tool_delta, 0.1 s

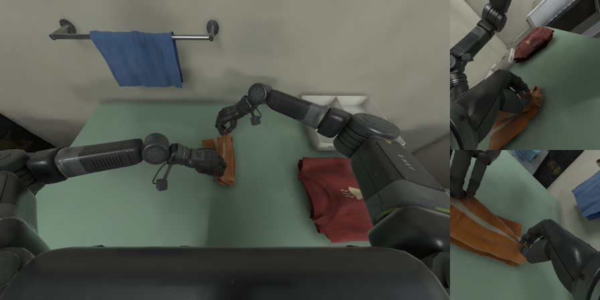R 3 507 426, -7 100 0, -100 -7 4, 0, tips 18 44 122, 21 60 126, 4 57 125, -13 51 122, -28 53 109. L -32 502 227, 31 95 1, -95 31 -5, 1, tips 17 -44 121, 22 -61 125, 4 -59 124, -13 -56 122, -28 -58 110. Base. Head 0 54. Camera 575, 0 84 55, 100 0 0

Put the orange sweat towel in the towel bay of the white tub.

R500500500t501521490i499482493m501491496r500500500l500500500 L498499492495500499499t501481491i499516494m501506498r500501500l500500500 B500500500 E500500
